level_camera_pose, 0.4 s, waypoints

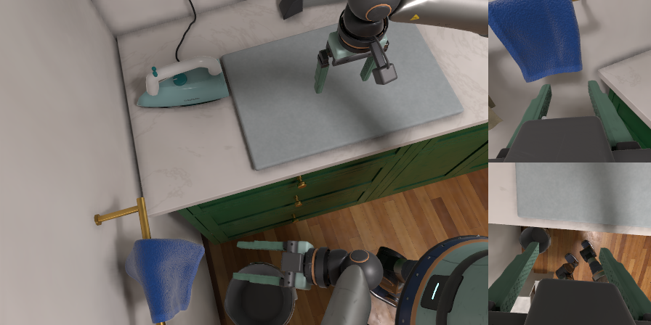R 130 603 394, -2 100 8, 97 0 25, 80. L -72 739 80, -93 36 12, 13 1 99, 49. Camera 1870, -9 93 36, 100 9 0
R533651349498600508597500525080 L482685270407536512513501599049

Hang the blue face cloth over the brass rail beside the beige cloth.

R532651349 L491684271412547511513501599080
